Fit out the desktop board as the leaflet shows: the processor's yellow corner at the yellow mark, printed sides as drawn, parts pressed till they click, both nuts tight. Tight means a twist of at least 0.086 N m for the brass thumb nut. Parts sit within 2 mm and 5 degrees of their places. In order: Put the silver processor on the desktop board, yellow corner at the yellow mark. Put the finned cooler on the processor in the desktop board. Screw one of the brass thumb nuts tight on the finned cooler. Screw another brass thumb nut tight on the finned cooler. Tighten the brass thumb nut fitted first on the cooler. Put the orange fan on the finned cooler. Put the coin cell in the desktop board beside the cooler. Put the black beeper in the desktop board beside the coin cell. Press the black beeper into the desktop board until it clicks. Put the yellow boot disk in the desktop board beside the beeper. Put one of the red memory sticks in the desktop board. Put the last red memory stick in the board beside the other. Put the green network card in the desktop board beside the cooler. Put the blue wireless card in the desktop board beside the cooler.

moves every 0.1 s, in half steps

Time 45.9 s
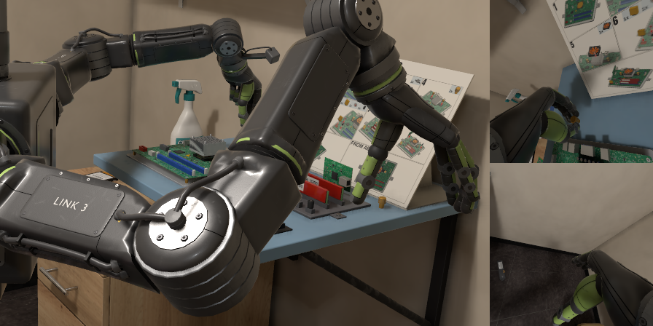C517 R553566449500600500599500514096t515488623i521606624m504606625r487607622l472604602e496564394 L507595658500600500458500409006t515465624i524443625m506445625r490457556l478458551e422561624

hold
L498492497500498500500
L494486495500496500500
L477480492500488500500
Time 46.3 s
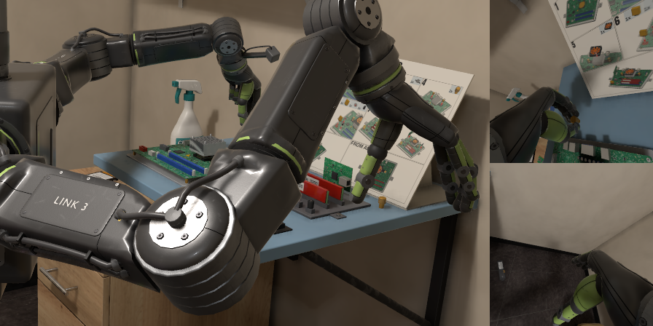C517 R553566449500600500599500514096t515488623i521606624m504606625r487607622l472604602e496564394 L507594658500600500460500408006t515465624i524443625m506445625r490457556l478458551e422561624

L453478488500478500500
R498498497 L423482480500466500500
L402492476500458500500
L395510474500454500500t501491497i498506498m500504498
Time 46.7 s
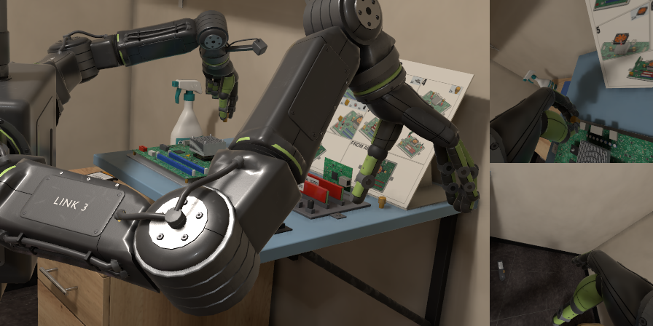C517 R553566449500600500599500514096t515488623i521606624m504606625r487607622l472604602e496564394 L492592655501600500482500402006t515465624i524443625m506445625r490457556l478458551e413564624

L404528475498456501500t501490497i498507498
L435538484500466503500m500505498
L468540491500476503500
L489528496498486501500t501491497i499506498m500504498
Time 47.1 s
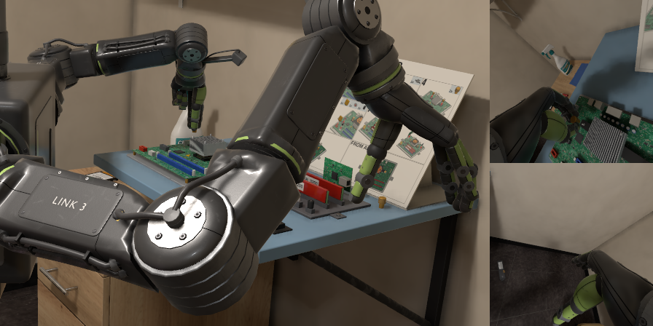C517 R553566449500600500599500514096t515488623i521606624m504606625r487607622l472604602e496564394 L478599651501600500508500400006t516465624i524443626m506446625r490457556l478458551e404568624

L498514497t501493498i499505498m500503499
hold
Lm500502499
hold
